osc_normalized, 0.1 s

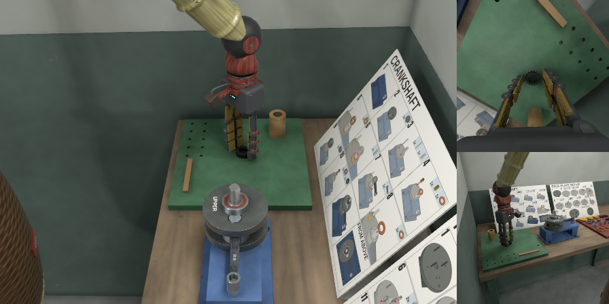R 686 103 40, -1 0 -100, -38 92 0, 47. Camera 418 -713 743, 21 74 -64, 95 -31 -4

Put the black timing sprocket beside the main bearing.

[0.000, 0.000, 0.000, -0.002, 0.003, 0.000, 0.63]
